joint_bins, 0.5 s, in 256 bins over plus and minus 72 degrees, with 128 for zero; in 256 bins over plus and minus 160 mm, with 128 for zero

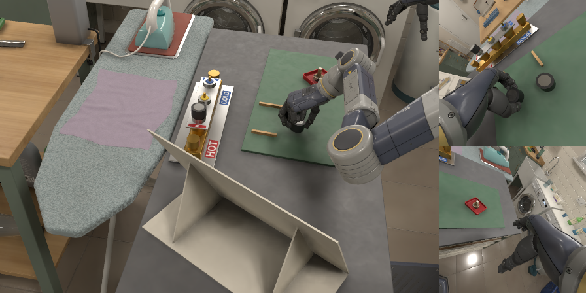R joints 47 68 -71 118 45 -97 55, 467 -159 200, 0 0 -100, 100 0 0, 96, tips 15 -12 123, 21 106 124, 4 106 125, -13 107 122, -28 104 102. L joints 54 58 -96 102 21 -90 88, 497 248 42, 0 0 -100, -78 -62 0, 30, tips 15 -23 124, 24 -68 125, 7 -68 125, -10 -41 61, -21 -40 56. Torso joints 658. Base. Camera -121 1122 893, 54 -51 -67, -67 -74 3

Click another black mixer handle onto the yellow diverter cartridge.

128 128 128 128 128 128 128 255 128 128 128 128 128 128 128 128 128 128 128 128 128 128 128 122 147 149 98 150 142 102 41 128 132 130 128 125 129 128 125 129 128 128 126 127 128 126 128 128 128 128
